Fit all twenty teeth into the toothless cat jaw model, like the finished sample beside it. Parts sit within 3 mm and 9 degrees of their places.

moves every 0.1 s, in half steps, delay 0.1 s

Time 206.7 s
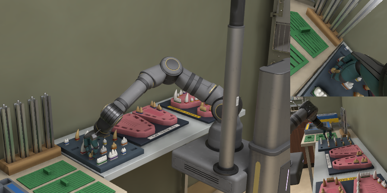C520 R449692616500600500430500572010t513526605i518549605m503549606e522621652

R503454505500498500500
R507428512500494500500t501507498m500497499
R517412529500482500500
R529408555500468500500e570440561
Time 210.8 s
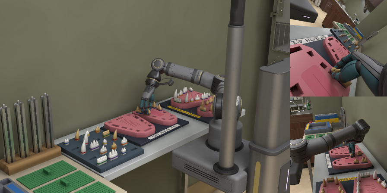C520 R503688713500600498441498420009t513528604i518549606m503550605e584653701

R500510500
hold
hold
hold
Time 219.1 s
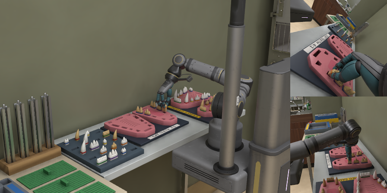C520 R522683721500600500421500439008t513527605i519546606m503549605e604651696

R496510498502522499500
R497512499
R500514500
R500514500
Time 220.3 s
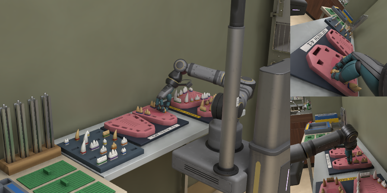C520 R522689720501600501415501448008t513527605i519546606m503549605e607653694

hold
Rt503508498i498494498
R500500500t501503500i499498500m500499500
R500498500t500499500i500501500m500501500
Rt500499500i501501500m500502500
Rt500498500i501502500m500502500
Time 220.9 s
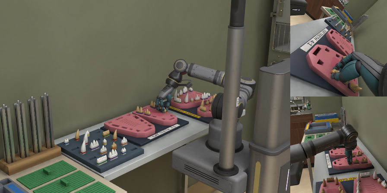C520 R522689720501600501415501448010t513526605i519547607m503549605e607653694

R500494500t500498500i500502500m500503500
R500486500t500495499i500507499m500506500
R498474501t500491499i499513499m500511500
R494456497500504500500t500488499i499516499m500513500
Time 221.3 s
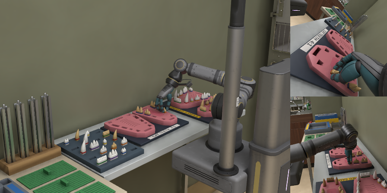C520 R522688720501600501415501448017t513523605i519551606m503554605e607653694

R482442489500508500500t500492500m500509500
R463446473500520500500t500496500i499506500e492472502
R442462455498530501500e492472502
R420480433498542501500e494472501
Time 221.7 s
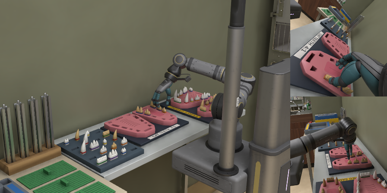C520 R519680718501600501412502453039t512513604i518565606m503564605e607649695

R403492415498548501500e486462504
R396498400500552500500e477448504
R393500391501554502500e463430503
R396500384501554502500e450418501
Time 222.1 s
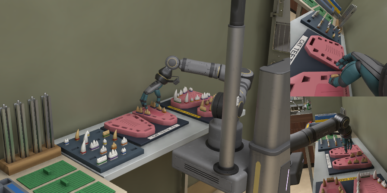C520 R505679706502600500403502476039t512513604i518565606m503564605e604644695

R402500381499554503500
R408500377499554503500
R414500374499556503500e405388476
R421500370499556503500e392392465
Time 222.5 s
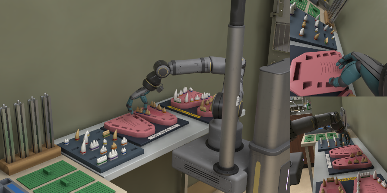C520 R490679688502600500400502504039t512513604i518565606m503564605e595630695

R426500367499556503500e380402456
R431498364499556503500e371414445
R436498361500556504500e365426435
R443498357500556504500e362442425
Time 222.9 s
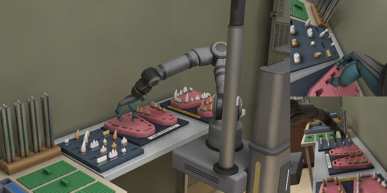C520 R479679668502600500406502533039t512513604i518565606m503564605e578614689

R449496356500556504500e362456416
R457496361499554503500e369472414
R464496373499550503500e382484416
R476496398499542503500e408496428
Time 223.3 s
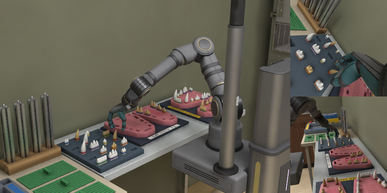C520 R471679647501600500419501558039t512513604i518565606m503564605e557606678

R486498427501532502500
R494498457
hold
hold
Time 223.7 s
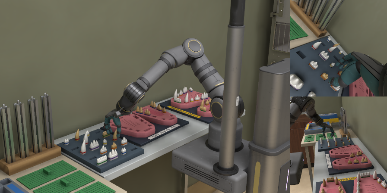C520 R468679636500600500430500571039t512513604i518565606m503564605e544606669

hold
hold
hold
R501524502t500506500i500493499m500495500
R501550502498500501500
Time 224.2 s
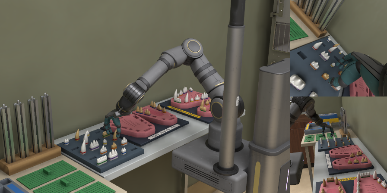C520 R468679635500600500430500571039t512514604i518565606m503564605e543606668

R501568502i500494500m500495500
R501570502t500505500i500496500m500495500
R501556502t500504500i500496500m500495500
R501538502t500504500i500495500m500495500
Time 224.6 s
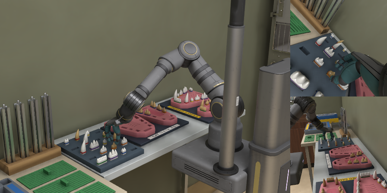C520 R468688635500600500430500571025t512520605i518557605m503558605e541608668

Rt500504500i500495500m500495500
Rt500504500i500495500m500495500
Rt500504500i500495500m500495500
Rt500505500i500495500m500495500
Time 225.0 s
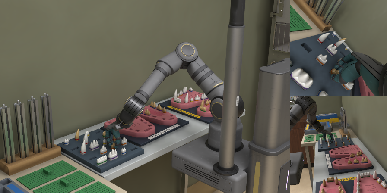C520 R468692635500600500430500571015t513524605i518552605m503552605e539610668

Rt500505500i500495500m500495500
Rt500505500i500494500m500495500
Rt500503499i500498499m500499499
Rt501507498i500496498m500499499
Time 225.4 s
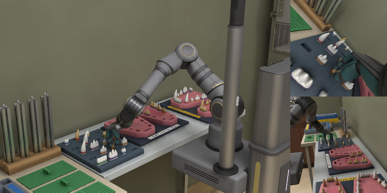C520 R468692635500600500430500571009t513527605i518548606m503548606e539610668

R501494502t501509497
R501480502t501510497i500495498m500497499e507496505
R504456511500492500500t501508498e526486513
R506430527500482500500i499494498m501496498e555474524
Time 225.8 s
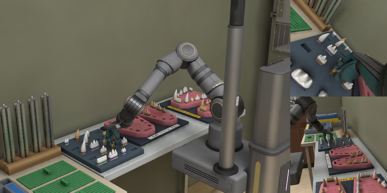C520 R468691635500600500430500571008t513528605i518548605m503549606e539610668

R512422553500466500500e586470541
R520432579500450500500e611478561
R528452604500436500500e627498577
R536472618500428500500e634522589
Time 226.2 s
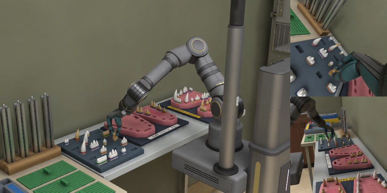C520 R470680643500600499418501558008t513527605i517548605m504548605e549606673

R542486626501426502500e638548591
R546492628501426502500e636570588
R552496627501426502500e629592580
R557496627501424502500e619608570
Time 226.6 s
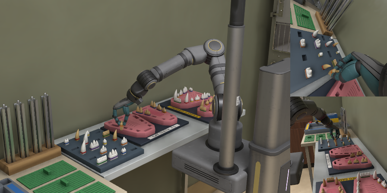C520 R476678661501600499403501523008t513527605i517548605m504548605e569611686

R562498624501424502500e606622559
R566498619501422502500e589626546
R571500616501422502500e569622532
R577500610501422502500e553610520
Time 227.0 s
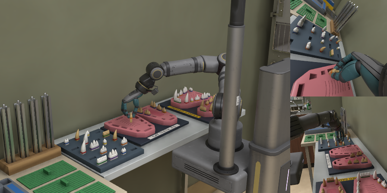C520 R485678679501600499401500484008t513527605i517548605m504548605e587628696

R583500607500422500500e535592512
R588500604500422500500e518572508
R588506597500424500500e506560506
R586516589500426500500
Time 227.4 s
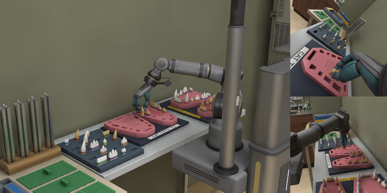C520 R498678696500600500415500447008t513527605i517548605m504548605e594644699

R574526573502434499500
R556532553502448499500
R538528534502464499500
R520520519
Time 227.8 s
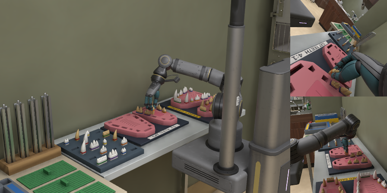C520 R509681706499600499437499423008t513527605i517548605m504548605e594650699

Rt500509498m500498500
hold
R500500500501498497500
hold
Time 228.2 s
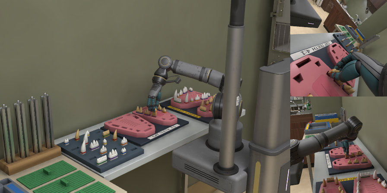C520 R510683708500600500441500419008t513528605i517548605m504549606e593651700

Rm500496498
hold
R500502500503502501500
R499504498504504502500
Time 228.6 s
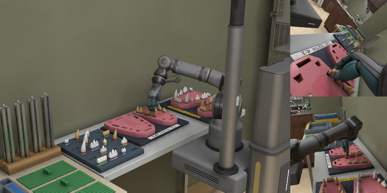C520 R510683708501600500442500419008t512528605i517548605m504548606e593651700

R499508498505506501500
R499510498
R499512498
R500514500
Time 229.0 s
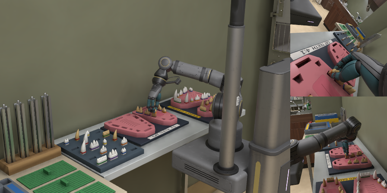C520 R510684708500600502440502420008t512528605i517548605m504548606e594651699

R500514500
R500514500
R500514500
R500514500
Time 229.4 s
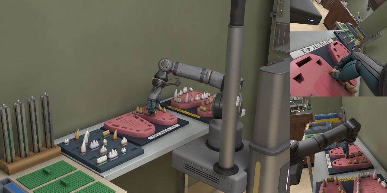C520 R510686708500600502440502420008t512528605i517548605m504548606e594652699

R501512502
R501512502
R500510500
R500508500
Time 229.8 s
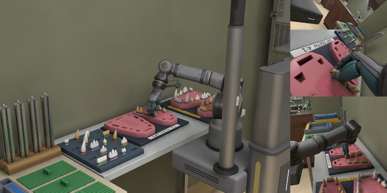C520 R510688708500600502440502420008t512528605i517548605m504548606e595653699

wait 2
R500500500t501507498i500496499m500498499
R500498500t500502500i500499500m500499500
Rt500499500i500501500m500501500
R500496500t500498500i500501500m500501500
Rt500498500i500502500m500502500
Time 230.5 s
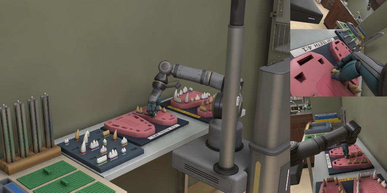C520 R510689708500600503440502420009t512527605i518548606m504549606e595653699

R500494500t500498500i500503500m500503500
R500486500t500495500i500506500m500506500
R498474501t500491499i500511499m500511499e497496502
R491456496500504500500t500489499i500513499m500513499
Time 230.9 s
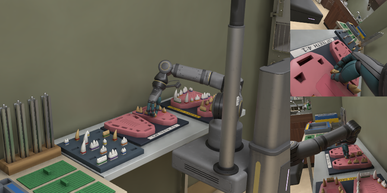C520 R510688708500600502440502420015t512524605i518552606m504552606e595652699

R481442490500512500500i500510500m500510500
R458448471498528501500
R434464453498546501500
R406480429499560503500i500501500e487468501
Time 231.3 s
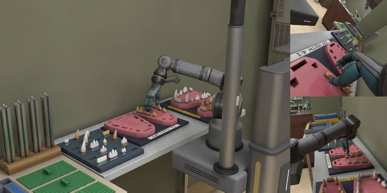C520 R508681706500600503436502423038t512514604i518564605m504564605e594649699

R391492411499570503500e475456501
R386496395499574503500e465444499
R394498384499578503500e457422493
R405498375498578504500e447404484
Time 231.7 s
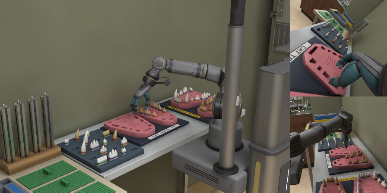C520 R493679695501600503414502449039t512513604i518565605m504565606e590643700

R417500368498578504500e436382470
R432500362498578504500e425368453
R445500356498578504500e412366435
R461500352498578504500e403374420
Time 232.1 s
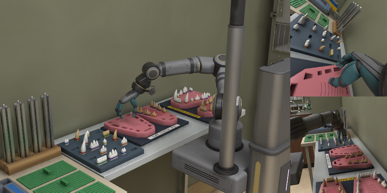C520 R479679676502600502401502488039t512513604i518565605m504565606e581627696

R475500348498580504500e396390408
R488498343498580504500e392406396
R500498340499580505500e389424388
R513496347500578504500e395444385
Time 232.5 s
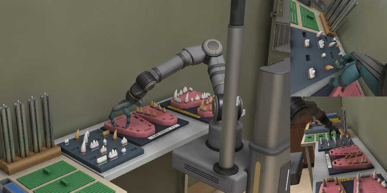C520 R474679653502600501404502528039t512513604i518565605m504565606e566609684

R521496361500574504500e404462389
R522496390499562503500e425478409
R519496420499546503500e445488432
R514496453499528503500e468496461
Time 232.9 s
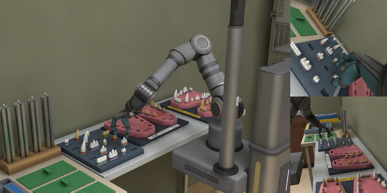C520 R476679631501600501422500562039t512513604i518565605m504565606e550602667

Re484498479
hold
R502500499
hold
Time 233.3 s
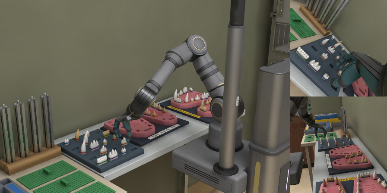C520 R478679625499600500430499571039t512513604i518565605m504565606e546601662

hold
R499526503499500498500t501503500i500497500m500497500
R500550504t501505500i500495500m500494500
R502570503i500495500
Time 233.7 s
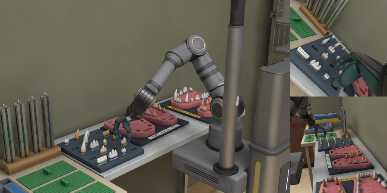C520 R478680625500600500430500571037t512514604i518564605m504564606e546601662

R502572503499500498500t500505500i500495500m500494500
R501556502t500504500i500495500m500494500
R501538502t500504500i500495500m500494500
Rt500504500i500495500m500494500
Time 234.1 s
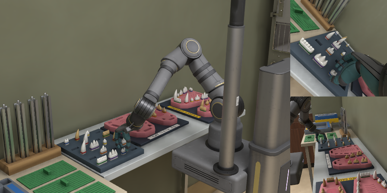C520 R478690625501600500430501572025t513520604i518558605m504556606e541604662

Rt500504500i500495500m500494500
Rt500504500i500495500m500494500
Rt500504500i500495500m500494500
Rt500504500i500495500m500494500
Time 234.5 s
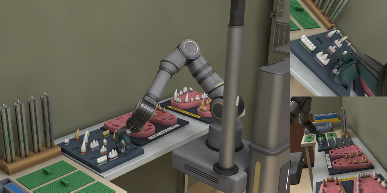C520 R478692625501600500430501572014t513524604i518552605m504549606e540605662

Rt500504500i500494500m500494499
Rt499500500i500494500m500499499
Rt500502500i500497500m500497499
Rt500507498i500497498m500496498
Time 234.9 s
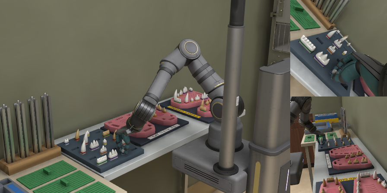C520 R478692625501600500430501572010t513524605i518547606m503547606e540605662

Rt501510497i500496497
R501492502i500496498
R501478502t500508498e508496507
R501456513
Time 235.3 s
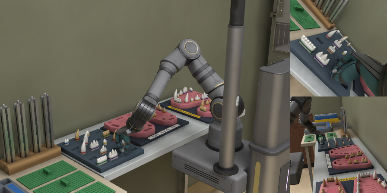C520 R478692625501600500430501571008t513526604i518548605m503546606e540605662

R502430531
R502414559e573468527
R504414590e590472540
R504432620500498500500t500505499i499497499e594484552
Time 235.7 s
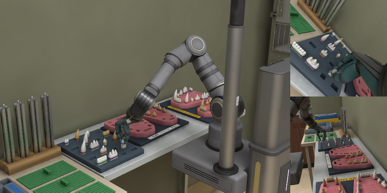C520 R478682630501600500430501572008t513526605i518547606m503546606e546602664

R505458640t500506498e593496557
R505478652t500507498i499496498e585508559
R506490658501498502500t500508498e579516556
R505496661e572522553
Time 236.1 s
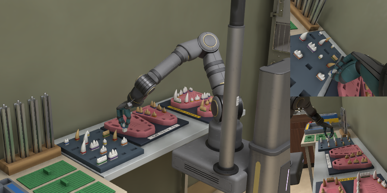C520 R478675650501600499429501571009t513526604i517547605m503546606e560600672

R505498661501498502500e567526549
R504500659e560530544
R506500658e552532542
R504500659500498500500e545534539
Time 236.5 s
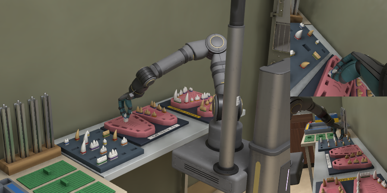C520 R479675674500600499429500570008t513526604i517547605m503546606e570604680

R504500659e537536536
R506512654e528540537
R506528642e517544537
R506542619503498501500e508544534
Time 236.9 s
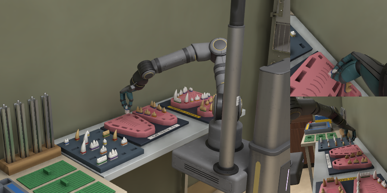C520 R480675698500600499428501569008t513526604i517547605m503546606e576610686

R504548590
R502540559
hold
hold
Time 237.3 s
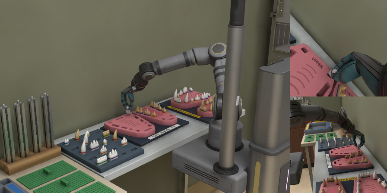C520 R480682712500600500427500569008t513526604i517547605m503546606e577616691

hold
hold
hold
R500502500501498497500
R498504501500494493500
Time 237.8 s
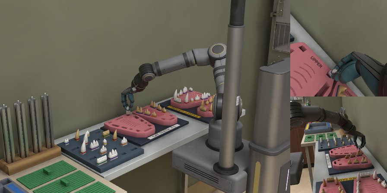C520 R480683713500600500427500569008t513526604i517547605m503546606e577616691

R499508503501492490500
R498510504501492490500
R499512503
R500512500
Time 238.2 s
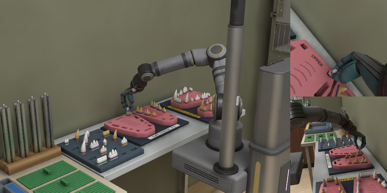C520 R480684713505600501425503566008t513526604i517547605m503546606e576617691

R500514500
R500514500
R500514500
R500514500
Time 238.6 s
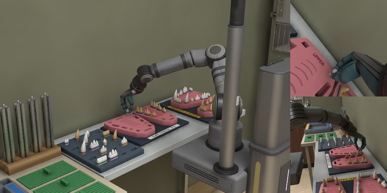C520 R480686713505600501425503566008t513526604i517548605m503546606e575618692

R500514500
R501514502
R501512502
hold
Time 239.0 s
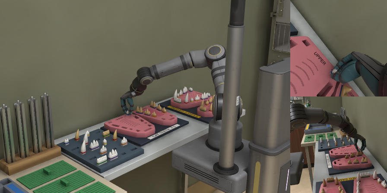C520 R480688713506600501425503566008t513526604i517548605m503546606e574618692

R500504500
hold
hold
Rt500504499i500498499m500498499
